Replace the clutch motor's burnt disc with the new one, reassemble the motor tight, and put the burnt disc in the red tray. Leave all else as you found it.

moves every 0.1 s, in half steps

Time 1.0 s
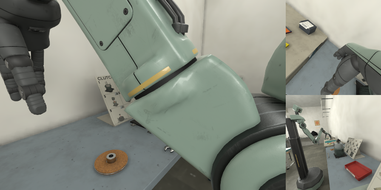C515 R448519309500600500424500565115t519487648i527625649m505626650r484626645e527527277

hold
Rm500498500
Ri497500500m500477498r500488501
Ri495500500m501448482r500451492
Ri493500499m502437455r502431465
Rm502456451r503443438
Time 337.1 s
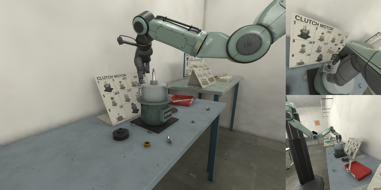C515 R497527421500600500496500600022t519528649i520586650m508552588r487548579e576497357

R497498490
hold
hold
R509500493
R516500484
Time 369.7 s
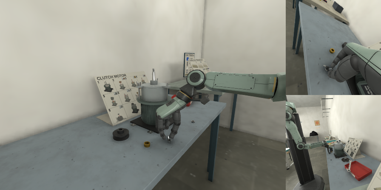C515 R524583381500600500400500495002t520541649i521571650m508552589r487548580e624521338

Ri501495500
Rt500505500i501493500
Rt500505500
Rt500501499i500498499
Rt501505498i501494498m500500499r500501499
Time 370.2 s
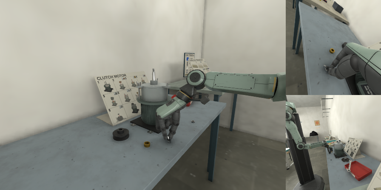C515 R524583381500600500400500495000t519546649i522566651m508552589r487548580e624521338

Rt501510496i502489496m500500496r500500497
Rt501513496i502487495r500500496
Ri502487495m500500496
R500492500m500500496r500500497
R500484500m500500496r500500497
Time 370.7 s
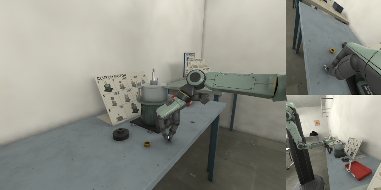C515 R524583381500600500400500495000t519547648i522564650m508552583r487548575e624521338

R500476500m500500496r500500497
R502468502m500500496r500501497
R501446504500504500500t502512496m500500496r500501497
R501424510500508500500
R501406522500510500500m500501498r500501497
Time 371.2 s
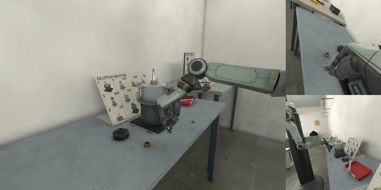C515 R524570382500600501400500498000t519547648i522564650m508552577r487549570e625521338

R504396535498512500500
R504394545498512500500
R505396553500512498500m500501499r499502499
R508402562500512498500
R507406569498512498500
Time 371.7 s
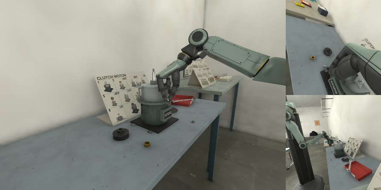C515 R526542395499600500400499509000t519547648i522564650m508554576r486552567e618519345

R508410576498512498500
R510418580500512498500
R509436574500512500500
R508454564500510500500
R506476547
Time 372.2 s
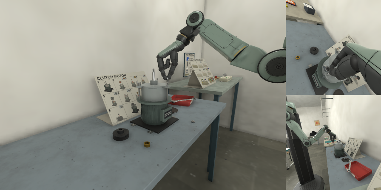C515 R529522414500600499402500520000t519547648i522564650m508554575r486552567e608512361

R504494533502504498500
R502508518
R501514508
R502512502
hold
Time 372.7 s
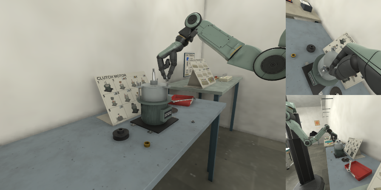C515 R529524419500600500402500522000t519547648i522564650m508554575r486552567e608512363

R500500500
hold
Rt504512496
hold
R498500500
R498504500
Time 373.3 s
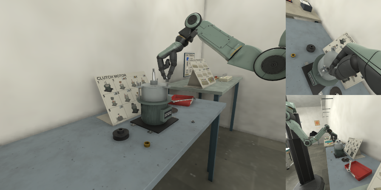C515 R529524419500600500402500522000t519547648i522564650m508554575r486552567e608512362

R500506500
R500508500
R500508500
R500508498
R500506498
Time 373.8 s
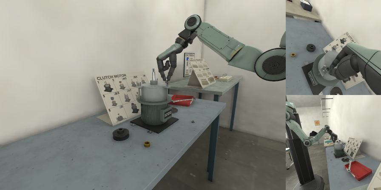C515 R529526420500600500402500522000t519547648i522564650m508554575r486552567e608512362

R502506500
R502506502
hold
R500500500
hold
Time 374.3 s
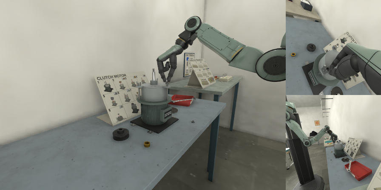C515 R529527419500600500402500522000t519547648i522564650m508554575r486552567e609512361

hold
R500504500t503510497i501491497
R500506500t501503499i500497499
R500506500t500499500i500501500
hold
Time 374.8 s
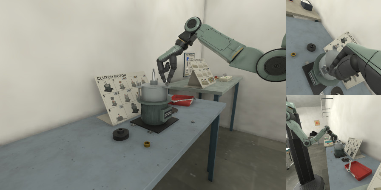C515 R529528419500600500402500522000t519546649i522565650m508554575r486552567e609512361

Ri500501500
R500500500t500499500
Rt501497500i500503500
Rt500493499i499508499m500498503r500498503
Rt501490500i499511500m500499505r501497507
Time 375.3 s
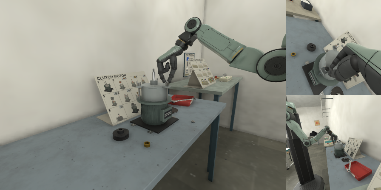C515 R529528419500600500402500522001t519541648i522569650m508554576r486551568e609512361

R502498498t500489500i498512500m500499509r501497508
R509496495t500489500i498511500m500500508r500499507
R515496490t500492500i499509500m500501505r500500505
R518496486t500496500i499505500m500500503
R518496486m500500503r500500502
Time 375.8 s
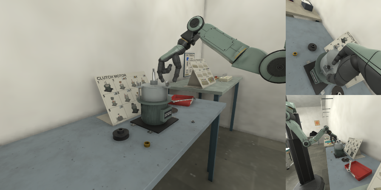C515 R532527417500600500402500522023t519527648i520585650m508553587r487549578e611514359

R511500493
R504500499m500500502
hold
hold
R509500507
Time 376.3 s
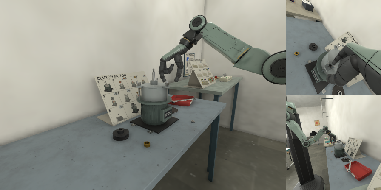C515 R533527416500600500402500522023t519527648i520586650m508553589r486549579e612514359

R521500513
R527500510
R528502504
R527502495
R522500487i500496499
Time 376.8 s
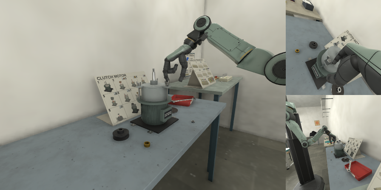C515 R539527418500600500402500522025t519527648i519589650m508553590r486549579e615515358

R517500480i500495499
R509500477i501495499
R501500476i500495499
R493500475i500496500
R485500476i500497500
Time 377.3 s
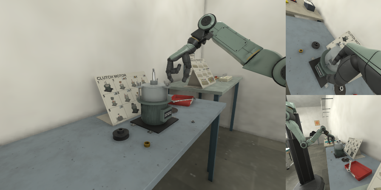C515 R541527412500600501403500522023t519527648i520584649m508553589r486549579e617517354

R479502479
R474502486
R472500494i499502500
R472500500i499504501
R475500507500500502500i499506501
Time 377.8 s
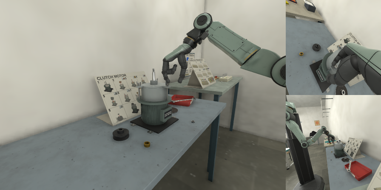C515 R536528409501600500402501522021t519527648i520580649m508553589r486549579e614516354

R480500516i499507501
R485500520i499508501
R495500526i499507501
R505500527
R511500526
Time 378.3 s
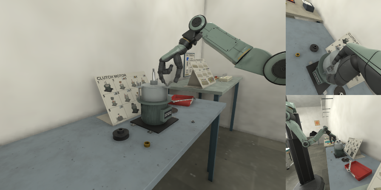C515 R532528415500600500402500522024t519527648i520587650m508553590r486549579e612514358

R517500522i499502500
R522500517
R527500510i499499500
R528502502i499497500
R529502498i499495499
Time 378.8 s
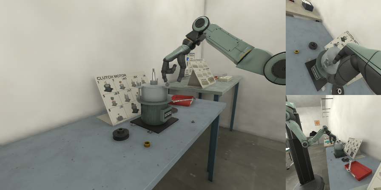C515 R538528418499600500402499522027t519527648i519592651m508553590r486549579e614515358

R524502489i500493499
R518500482i500493499
R511500477i500493499
R503500474i500493499
R493500475i500493499
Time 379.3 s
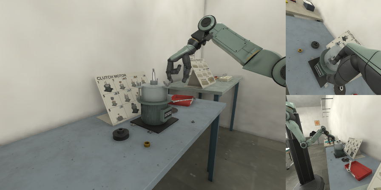C515 R542528414500600500403500523024t519527648i519586650m508553589r486549579e617517354

R485500476
R480502479
R476500485i499500500
R473500492i499503500
R472502498i498505501
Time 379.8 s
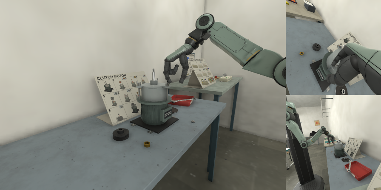C515 R537528409500600500403500522020t519527648i520579649m508553589r486549579e616517353

R475502507i498506501
R480500514i498507501
R485500520i498508501
R493500525
R501500526
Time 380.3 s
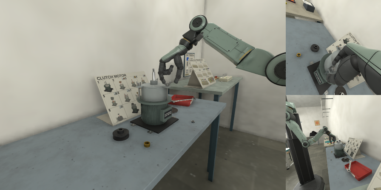C515 R532528413500600500402500522023t519527648i520585650m508553590r486549579e612515357

R509500525
R517500522i499502500
R522500519
R527500512
R528500504i500497500
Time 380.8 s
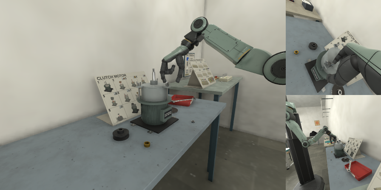C515 R536528418500600500402500522026t519527648i519591650m508553590r486549579e613515358

R527500497i500496500
R525502491i500494499
R520502484i500493499
R513500479i500492499
R503500474i500493499
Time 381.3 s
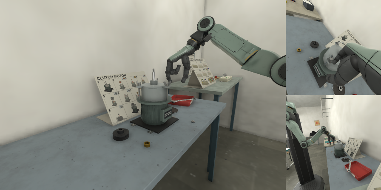C515 R542528416500600500403499522025t519527648i519588650m508553589r486549579e617516355

R495500473i500494499
R487500474i500495499
R481500477i500497500
R476502485i499500500
R473502490
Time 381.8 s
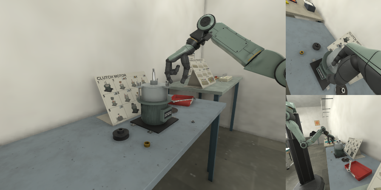C515 R538528410500600500403500522021t519527648i520580649m508553589r486549579e617517353

R472502496i499504501
R473502505i499506501
R478500513i498507501
R483500520i498507501
R491500523i498507501
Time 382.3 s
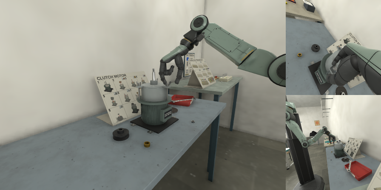C515 R532529411500600500402500522022t519527648i520583650m508553590r486549579e613515355

R501500526i499506500
R509500525i499505500
R515500524
R522500519
R526500514i499499500
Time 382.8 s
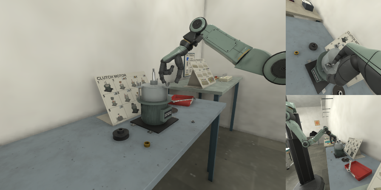C515 R535529418500600500402500522026t519527648i519590650m508553590r486549579e613514358

R528500506i499497500
R526500499i500496500
R519502494i500494499
R511502491i500492499
R510500487i501490499
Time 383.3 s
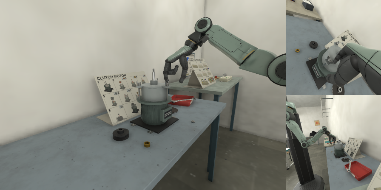C515 R540529418499600501403499522027t519527648i518593651m508553590r486549579e616516357

R510500485i501488499
R508500487i501486498
Ri502484498
Ri502483498
Ri502481497
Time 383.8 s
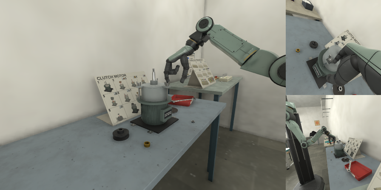C515 R540529417499600501403499523028t519527648i518594651m508553590r486549579e616516356

Ri502480497
Ri503479497
R501500492i503478496
R496496501i503478496
R493490505i503478496
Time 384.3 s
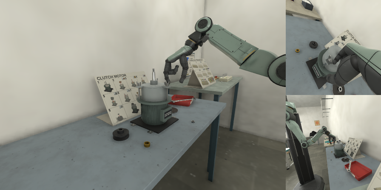C515 R539529418500600500403500523024t519527648i519587650m508553589r486549579e616516357

R496478503
R498472498
R499478496i501493498
R498486498i498509502
Ri498515503
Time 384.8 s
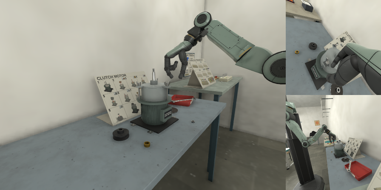C515 R539523418500600500403500522016t519527648i522572647m508553590r486549579e613514360

Ri498513502
R500498500i499507501
hold
hold
hold
Rt500497501i499505501
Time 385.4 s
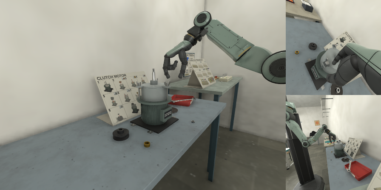C515 R538523418500600500402500522023t519527648i520585650m508553590r486549579e613514360

Rt500486502i499516502
Rt500473502i500529501
Rt501471499i501530498
Rt500475496i501521496
Rt500486497
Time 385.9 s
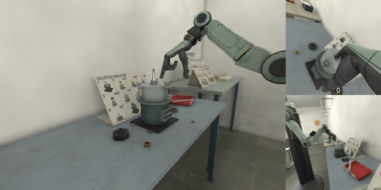C515 R538523418500600500402500522073t520494649i520620650m508553590r486549579e613514360

hold
hold
hold
R477506473498500502500t500501500i500499500
R454512448494502503500t500504501i500496500
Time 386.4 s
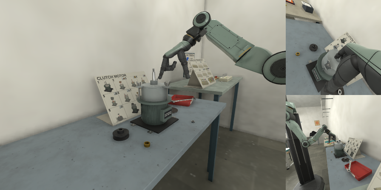C515 R535524414499600499403499522078t519488648i520618651m508553590r486549579e613514359

R449522441494502503500t500507501i500494500
R451530441493500505500t500509501i500494499
R453538443493500505500t500510500
R456544448493502505500t500510500
R460550452493502505500t500511500i500497499
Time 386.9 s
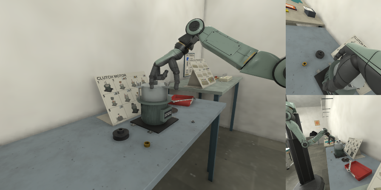C515 R522534398496600492403498524059t520503649i520609650m508553590r486549579e612516351

R460554452493502505500t500510499i500493500
R462556455493500507500t500510494i499490495
R463560457495500507500t501510486i500490489
R465562459495502507500t502510483i502491485
R469564462493502505500i502492486
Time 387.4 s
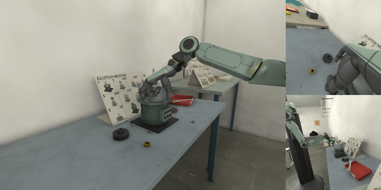C515 R511550386491599486403495525033t521521633i521592636m508553590r486549579e615518345

R470568466493502505500t501506493i502491491
R472570468493502507500t500507497i501491496
R476572471495502507500t500504499i500497500
R479570475495502507500t500501500i500497500
R484564482495502505500i500498500
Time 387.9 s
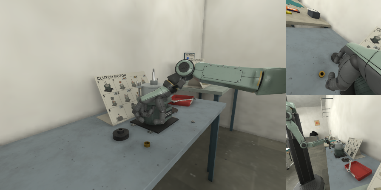C515 R503570378486597481404492527022t522527629i523583630m508553590r486549579e615519342

R490554487496500503500t500503500
R493542491498500504500t500502499i500498499
R497534496498502504500t501507498i501493498m500500497r500500498
R498528498t500502500i500500501m499500500r500500501
R500522500t500502500i500498500r500499500
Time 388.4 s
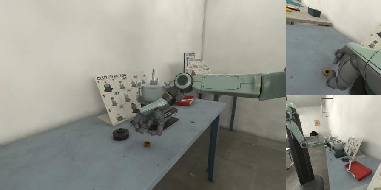C515 R502579376484596478404491527015t522532628i523578630m508553588r486549579e615519342

R500520500500500502500t500499501i500503501m500500502r500500501
R500518500i500502500
R500510502
hold
R500500500
hold
R500502498
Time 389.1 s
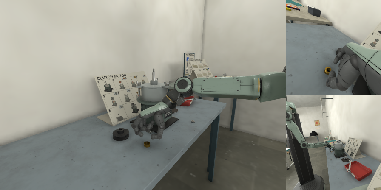C515 R502583376484596478404490527017t522531629i523581630m508553590r486548580e614518342

R499512492
R498522484
R498524486
R499522494
R500518498
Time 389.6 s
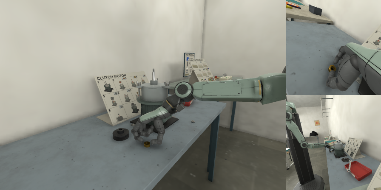C515 R501588373484596478404490527017t522531629i523581630m508553590r486548580e614518342

R500514500
R500508500
hold
hold
Rt500503500i500497500
